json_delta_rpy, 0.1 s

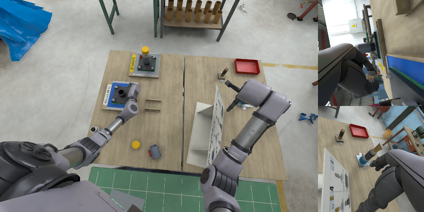R 621 -128 317, -13 -4 -99, 94 -33 -11, 96, tips 15 -12 123, 26 105 124, 5 106 125, -16 106 122, -40 102 103. L 479 457 78, 22 86 -47, -97 17 -15, 6, tips 15 -31 124, 22 -60 125, 5 -45 66, -12 -41 59, -28 -39 54. Base. Camera 206 32 924, 30 21 -93, 57 -82 0

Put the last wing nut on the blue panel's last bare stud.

{"left": {"position": {"x": 1.7, "y": 1.6, "z": -2.0}, "rotation": {"roll": 0.8, "pitch": -0.1, "yaw": -0.1}, "grip": 0.00}}
